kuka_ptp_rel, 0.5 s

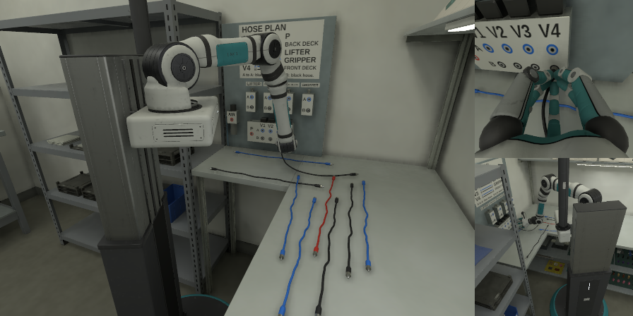R joints -41 77 86 138 62 -19, 488 574 99, 18 95 -27, 45 -32 -83, 9, tips 0 -13 146, 12 -4 147, 8 10 147, -6 10 147, -12 -4 147. Torso joints 895. Base. Camera 224 -713 530, 1 93 -37, 100 -2 -2

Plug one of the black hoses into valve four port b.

PTP_REL {A1 0.14, A2 -0.27, A3 -0.37, A4 -0.38, A5 -0.43, A6 0.52}
GRIP(36.4)
SET_thumb({thumb_x 0.0, thumb_y -13.8, thumb_z 0.1})
SET_index({index_x 13.7, index_y -4.4, index_z 0.5})
SET_middle({middle_x 8.9, middle_y 11.2, middle_z 0.3})
SET_ring({ring_x -12.6, ring_y 16.4, ring_z 0.0})
SET_little({little_x -18.5, little_y -7.0, little_z 0.9})
